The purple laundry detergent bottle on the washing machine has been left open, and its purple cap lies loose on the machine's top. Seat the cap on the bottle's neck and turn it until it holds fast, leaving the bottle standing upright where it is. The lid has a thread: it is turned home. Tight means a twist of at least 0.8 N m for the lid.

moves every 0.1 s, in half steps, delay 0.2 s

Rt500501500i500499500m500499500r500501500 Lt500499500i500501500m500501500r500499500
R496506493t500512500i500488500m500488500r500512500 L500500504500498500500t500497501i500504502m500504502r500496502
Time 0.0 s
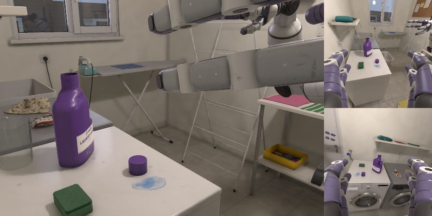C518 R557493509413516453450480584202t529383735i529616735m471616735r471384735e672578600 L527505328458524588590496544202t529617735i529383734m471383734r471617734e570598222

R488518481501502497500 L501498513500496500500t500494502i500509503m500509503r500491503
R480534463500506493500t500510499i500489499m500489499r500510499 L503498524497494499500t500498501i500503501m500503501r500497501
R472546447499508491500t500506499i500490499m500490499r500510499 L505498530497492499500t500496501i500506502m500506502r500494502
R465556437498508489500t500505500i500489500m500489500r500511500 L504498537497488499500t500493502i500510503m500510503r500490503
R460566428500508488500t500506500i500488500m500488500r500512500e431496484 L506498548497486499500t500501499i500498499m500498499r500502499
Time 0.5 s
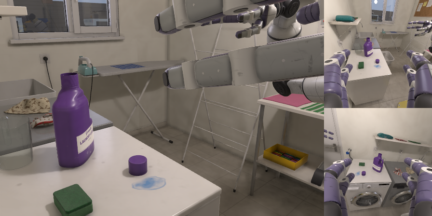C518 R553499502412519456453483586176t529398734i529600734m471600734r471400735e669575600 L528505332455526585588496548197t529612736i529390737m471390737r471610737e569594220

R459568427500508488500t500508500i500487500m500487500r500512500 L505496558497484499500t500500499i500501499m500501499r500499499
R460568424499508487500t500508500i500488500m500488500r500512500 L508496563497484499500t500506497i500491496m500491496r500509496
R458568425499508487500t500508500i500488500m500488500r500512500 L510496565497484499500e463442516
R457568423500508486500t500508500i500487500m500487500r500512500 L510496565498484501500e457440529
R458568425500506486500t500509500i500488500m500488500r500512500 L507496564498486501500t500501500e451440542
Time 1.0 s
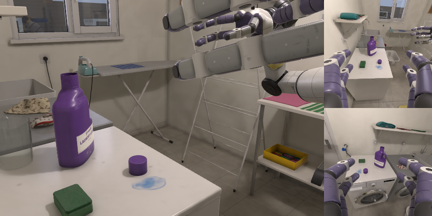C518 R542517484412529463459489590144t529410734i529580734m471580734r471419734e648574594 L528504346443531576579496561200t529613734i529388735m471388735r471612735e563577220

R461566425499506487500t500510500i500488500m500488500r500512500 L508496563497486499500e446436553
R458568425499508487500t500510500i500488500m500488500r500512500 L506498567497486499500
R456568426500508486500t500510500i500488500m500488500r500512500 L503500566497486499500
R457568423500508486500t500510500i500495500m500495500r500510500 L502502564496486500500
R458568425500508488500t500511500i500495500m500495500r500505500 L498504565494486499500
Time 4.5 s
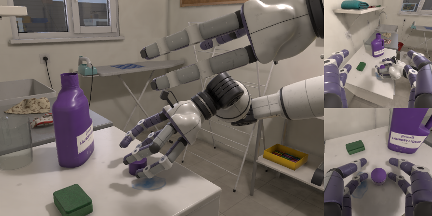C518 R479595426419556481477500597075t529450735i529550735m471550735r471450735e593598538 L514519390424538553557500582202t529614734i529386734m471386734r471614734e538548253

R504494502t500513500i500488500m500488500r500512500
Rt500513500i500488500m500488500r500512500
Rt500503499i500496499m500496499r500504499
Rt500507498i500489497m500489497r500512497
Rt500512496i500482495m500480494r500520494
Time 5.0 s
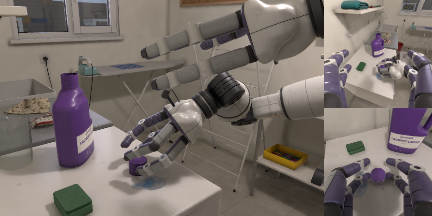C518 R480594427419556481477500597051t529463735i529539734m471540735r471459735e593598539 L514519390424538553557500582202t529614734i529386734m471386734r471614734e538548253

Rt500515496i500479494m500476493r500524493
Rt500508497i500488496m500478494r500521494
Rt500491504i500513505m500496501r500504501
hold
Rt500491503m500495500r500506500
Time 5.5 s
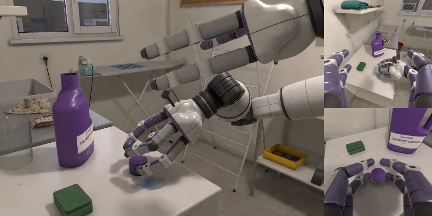C518 R480594426419556481477500597023t529474731i529522730m471539735r471461735e593598539 L514519390424538553557500582202t529614734i529386734m471386734r471614734e538548253

Ri500504501m500493499r500507499
Rm500492499r500508499
Rm500491498r500509498
R500498500r500510498 Lt500494500i500505500m500505500r500495500
R500484500500498500500m500490497r500510497
R500464500500496500500m500489497r500511497 Lt500495500i500505500m500505500r500495500
R498436501500494500500m500488497r500512497e486460508 Lt500498500i500505500m500505500r500495500
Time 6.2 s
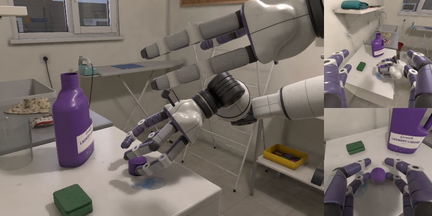C518 R480594426419556481477500597044t529465734i529535735m471539736r471461736e593598539 L514519390424538553557500582195t529610735i529389735m471389735r471611735e538548253

R498418501500492500500r500512497e482446509 Lt500498500
R498402501500490500500m500487497r500513496e481440507 Lt500498500
R500396500499488498500m500486496r500514496e480440503 Lt500501500i500501500m500501500r500499500
R498390501500488500500r500515496e479436501 Lt500497501i500508501m500508501r500492501
R499394503500490500500m500485496r500515496e481436500 Lt500499500i500502500m500502500r500498500
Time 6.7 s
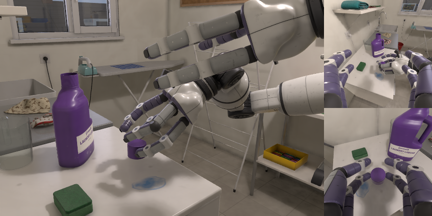C518 R480575426420555476470500596045t529465734i529535735m471539736r471461735e589585540 L514519390424538553557500582184t529606735i529396735m471396735r471604735e538548253

R497394507500490500500m500484495r500516495e484438501 Lt500498500i500498500m500498500r500502500
R492396510500488500500m500483495e488440503 L498502501
R486398518498484501500r500517495e494442509 L488512507
R476404526498482501500m500482495r500518495 L476526518
R468416539498480501500 L460544530
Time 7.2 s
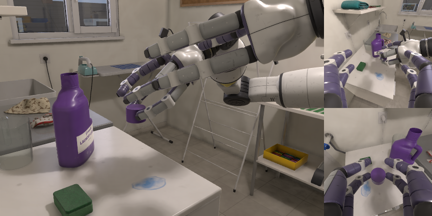C518 R479547427424556467460500592045t529465734i529535735m471539735r471461735e585568541 L513519390424538553557500582182t529604735i529396735m471396735r471604735e538548253

R461422548498478501500m500481495r500519495 L446558538
R453436557498478501500m500480494r500520494 L436568545
R447448563498478501500 L432570547
R443462568498478504500m500479494r500521494 L432574549
R441474572498478504500m500478494 L432576549
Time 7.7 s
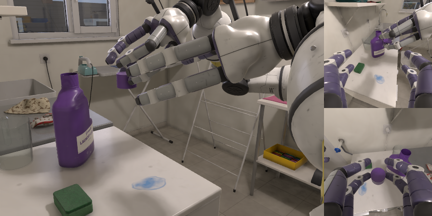C518 R470527438432557453443500582045t529465734i529535735m471539735r471461735e585558543 L501532399424539552557501582182t529604735i529396735m471396735r471604735e536559257

R441484572499478503500r500522493 L433574548
R440486570499480503500m500477493r500523493 L432572549
R441490567499482503500 L433570548
R442492569499482503500m500476493r500524493 L433570548
R441488567501484502500m500475493 L431568548
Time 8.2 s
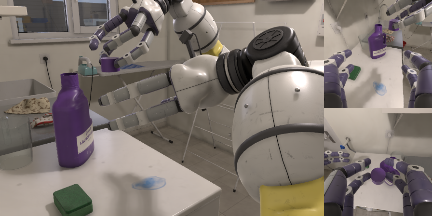C518 R455521455445556438426501567045t529465734i529535735m471539735r471461735e583552539 L483551412424539552557501582182t529604735i529396735m471396735r471604735e535572264

R446492562501486502500m500475492r500525492 L431568548
R457492545502490503500m500474492r500526492 L431564548
R471496532504496502500 L432564549
R484498517m500473492r500527492 L428558552
R493498504m500472491 L429552549
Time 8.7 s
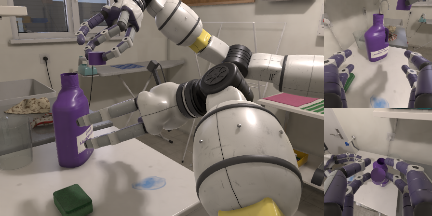C518 R443519470457554427414502552045t529465734i529535735m471539735r471461735e578536528 L464569425424539552557501582182t529604735i529396735m471396735r471604735e535581274

Rr500528491 L428548552
Rm500471491 L426544551
Rr500529491 L427536550
Rm500470490r500530491 L434530546
L441528541
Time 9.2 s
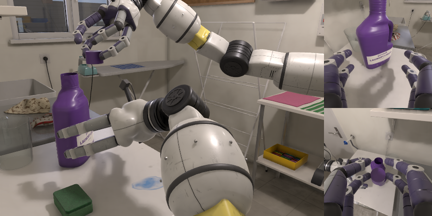C518 R442519471456556429415500553045t529465734i529535735m471539735r471461735e578536529 L445582439424539552557500582182t529604735i529396735m471396735r471604735e533585287

R500500500m500469490r500531490 L446528538
L459520528
Rm500468489r500532490 L469512519
Rm500467489 L483504511
Rr500533489
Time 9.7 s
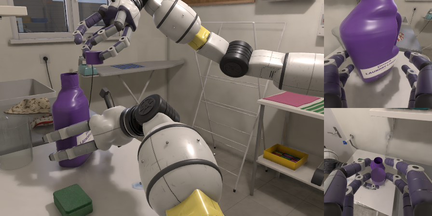C518 R442519471456556430415500553045t529465734i529535735m471539735r471462735e578536529 L431588448424539553557500582182t529604735i529396735m471396735r471604735e533586297

Rm500466488
Rr500534489
Rm500465488
Rr500535488
Rm500464487 Lt500488500i500511500m500511500r500489500
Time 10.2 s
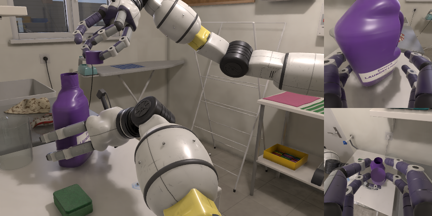C518 R442519471455555430416500553045t529465734i529535735m471538735r471462735e578536529 L430589449424538553557500582182t529604735i529396735m471396735r471604735e533586297

hold
Rm500463487r500536488 Lt500491499i500511499m500510499r500490499
Rr500536487 Lt500496500i500511500m500511500r500489500
Rm500462486r500537487 Lt500497500i500511500m500511500r500489500
Lt500495500i500512500m500498500r500488500
Rm500461486r500538487 Li500510500r500490500
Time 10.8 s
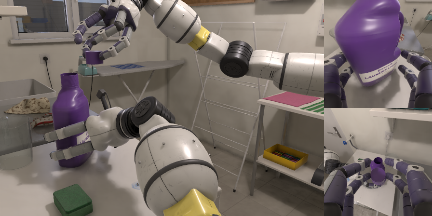C518 R442519471456555430415500553045t529465734i529535735m471538735r471462735e578536529 L430589449424538553557500582152t529591735i529413735m471409734r471588735e533586297

Rm500461485r500538486 Lt500497501i500508501m500513502r500492501
Rm500460485r500539486 Lt500489501i500520500m500527501r500484500
Lt500482501i500530499m500535500r500475499
Rm500459485r500540486 Lt500480501i500525500m500530500
Rr500540485 Li500522500r500475499
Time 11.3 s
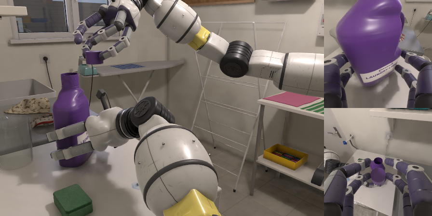C518 R442519471456555430415500553045t529465734i529535735m471538735r471462735e578536529 L430589449424538553557500582141t530590735i529423735m471413735r471577735e533586297

Rm500458484r500541485 Li500521500
L501500502501500502500
Rr500542485
Rm500457483r500542484
Rr500543484
Rm500456483
hold
Rm500455482r500544483
hold
Rr500545483
Rm500454481r500545482
Rr500546482
Rm500453481
R495500492
R485500476r500547481
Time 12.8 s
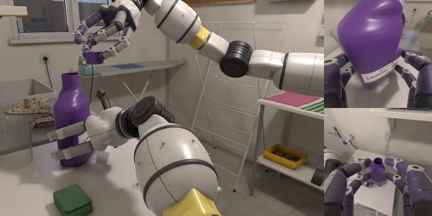C518 R442519471456555430416500553045t529465734i529535735m471538735r471462735e578536529 L430589449424538553557500582139t530589735i529424734m471414735r471576735e533586297

R475500459m500452480
R466502446r500548481
R462500439
R461500437r500548480
R464500442m500451480
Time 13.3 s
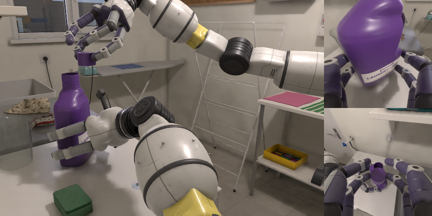C518 R435519461457555429415501552045t529465734i529535735m471538735r471462735e575530518 L430589449424538553557500582139t530589735i529424734m471414735r471576735e533586297

R468504452
R475510464m500451479
R482514478
R489516490
R494516499
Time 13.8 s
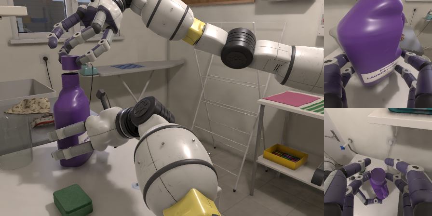C518 R428521449456555429415501553045t529465734i529535735m471538735r471462735e572523505 L430589449424538553557500582139t530589735i529424734m471414735r471576735e533586297

R498516501r500549480
R500514500
R500512500r500549479
hold
hold
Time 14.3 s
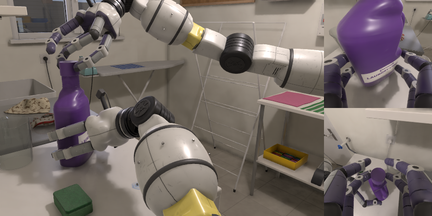C518 R428525449455556430416500554045t529465734i529535735m471538735r471462735e572529507 L430589449424538553557500582139t530589735i529424734m471414735r471576735e533586297

hold
hold
hold
R500510500e499502510
R500520500
R500526500
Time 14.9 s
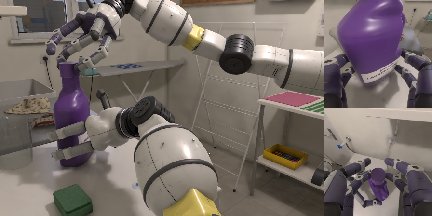C518 R428525449456555430415500553045t529465734i529535735m471538735r471462735e572529508 L430589449424538553557500582139t530589735i529424734m471414735r471576735e533586297

R500528500 L501500502
R500526500
R500522500
R500514500500510500500
R500506500500524500500
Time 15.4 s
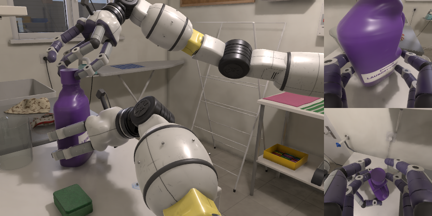C518 R428531449455556430416500554045t529465734i529535735m471538735r471462735e572536511 L430589449424538553557500582139t530589735i529424734m471414735r471576735e533586297

R502504499500538500500
R502506496498546501500
R502506496498550501500
R502506496498550501500
R502506496498552501500
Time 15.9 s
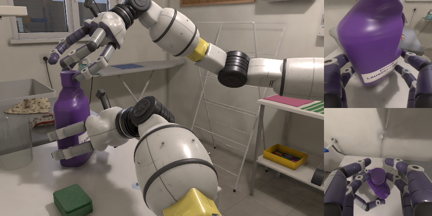C518 R427532449437556447436499576045t529465734i529535735m471538735r471462735e576549525 L430589449424538553557500582139t530589735i529424734m471414735r471576735e533586297

R502506496498554501500e499492503
R500506496500556500500
R500506496500554500500
R500506496499556498500
R500506496501556497500
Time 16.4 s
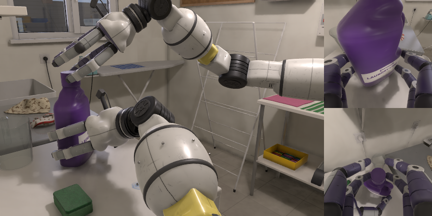C518 R427532450418555483479500598045t529465734i529535735m471538735r471462735e575548524 L430589449424538553557500582139t530589735i529424734m471414735r471576735e533586297

R497506495502556499500e473458415
R497506495502556499500
R498504497500560500500
R499506494502560499500
R499504494502558499500
